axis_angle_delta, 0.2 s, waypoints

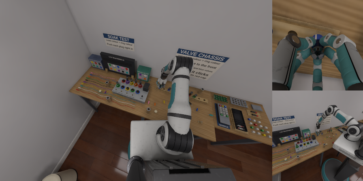R 657 -119 59, 0 0 -100, 87 49 0, 24, tips 0 -20 147, 19 -6 148, 12 17 148, -12 16 148, -19 -6 147. Base. Camera 14 185 952, 55 -1 -84, -2 -100 0

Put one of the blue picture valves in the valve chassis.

position: 0.0 0.0 0.0; gripper: 0.9; thumb: 0.0 0.5 -0.4; index: -0.9 0.3 -0.6; middle: -0.5 -0.7 -0.6; ring: 0.5 -0.7 -0.5; little: 0.9 0.2 -0.5
